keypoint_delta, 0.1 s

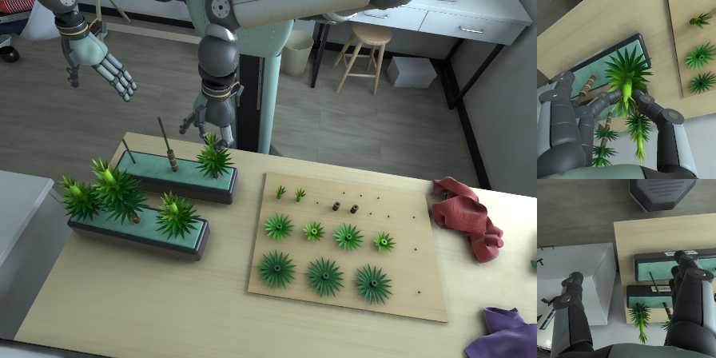R -394 553 627, 0 100 0, 99 0 -14, 126, tips 0 -75 145, 23 74 147, 0 74 147, -23 74 147. L -93 577 476, -11 99 -9, 79 3 -62, 12, tips 0 16 145, 23 -78 145, 0 -14 147, -23 -81 144. Base. Camera 805, 7 84 55, 100 -8 0

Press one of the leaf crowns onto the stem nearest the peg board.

R500500500500500500500501500t500500500i500500500m500500500r500500500 L500500500504500497497500503t500500500i500499500m500499499r500500500 B500500500
